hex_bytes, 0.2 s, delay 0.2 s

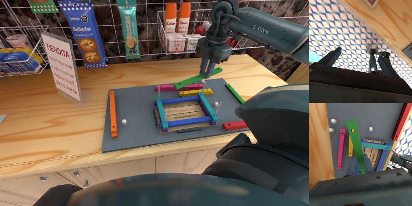R 202 298 457, 0 100 1, 50 0 -87, 19. L -566 137 11, 0 100 0, 83 0 56, 110. Base. Head -34 46. Camera 474, 0 71 70, 100 0 0

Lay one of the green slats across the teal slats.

73F7FC80E8077FA915FFF800800800800800800000800800800800800
